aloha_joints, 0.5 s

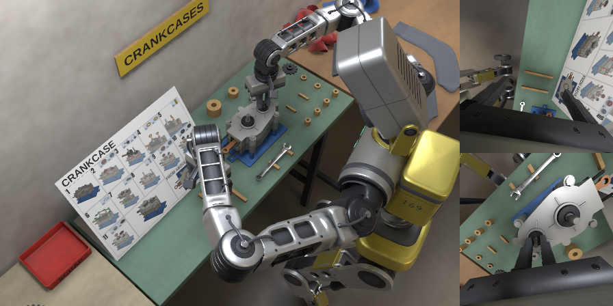R joints 98 34 -92 102 97 -91 -76, 431 -109 142, 0 0 -100, 59 81 0, 16. L joints 122 56 -112 110 108 -89 130, 407 247 192, 0 0 -100, 98 -19 0, 110. Torso joints 378. Base. Camera 40 769 1282, 28 -48 -83, -87 -50 0
[2.126, 0.973, -1.957, 1.921, 1.883, -1.545, 2.262, 1.00, 1.703, 0.586, -1.607, 1.784, 1.687, -1.581, -1.320, 0.15, 0.378, 0.000, 0.000, 0.000]

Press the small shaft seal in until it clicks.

[2.123, 0.969, -1.958, 1.915, 1.883, -1.544, 2.259, 1.00, 1.674, 0.584, -1.621, 1.782, 1.659, -1.558, -1.322, 0.15, 0.378, 0.000, 0.000, 0.000]
